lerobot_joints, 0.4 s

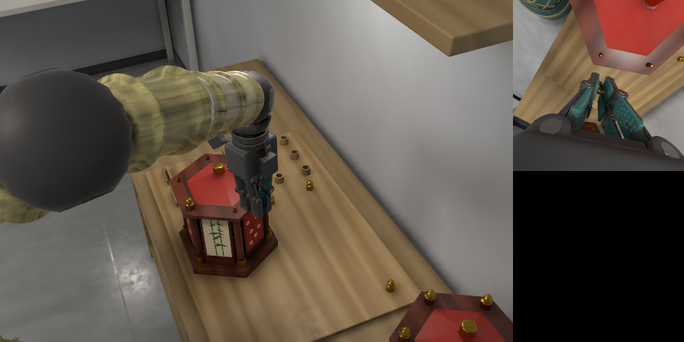R joints 139 44 28 111 -63 -60 -59, 689 -323 242, 0 -1 -100, 99 17 0, 10. Torso joints 641. Base. Camera 274 -974 974, 41 64 -65, 81 -58 -5
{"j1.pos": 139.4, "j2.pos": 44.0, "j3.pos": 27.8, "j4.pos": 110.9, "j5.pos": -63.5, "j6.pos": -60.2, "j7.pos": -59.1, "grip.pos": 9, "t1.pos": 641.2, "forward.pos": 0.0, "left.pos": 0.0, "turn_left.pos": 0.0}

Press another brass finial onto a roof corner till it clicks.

{"j1.pos": 139.7, "j2.pos": 41.8, "j3.pos": 30.4, "j4.pos": 113.7, "j5.pos": -62.3, "j6.pos": -59.9, "j7.pos": -61.3, "grip.pos": 0, "t1.pos": 641.3, "forward.pos": 0.0, "left.pos": 0.0, "turn_left.pos": 0.0}
